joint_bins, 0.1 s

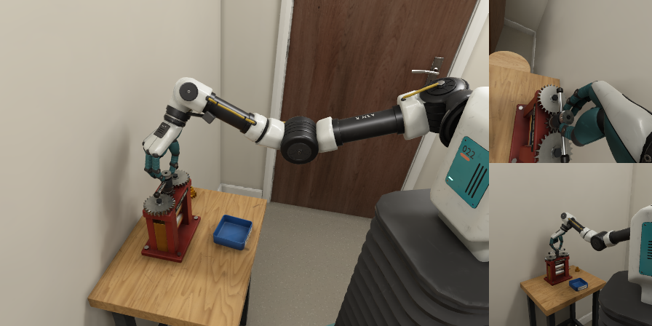R joints 61 19 58 38 -92 -43, 654 -329 247, 0 -1 -100, 77 64 -1, 21, tips 17 28 124, 24 65 125, 6 63 124, -10 41 57, -22 41 51. Torso joints 344. Base. Camera 580 413 789, -15 -81 -57, -99 16 4

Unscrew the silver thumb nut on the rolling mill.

121 127 141 120 131 148 62 128 125 128 128 130 128 128 130 128 128 128 128 128 128 128 128 128 128 128
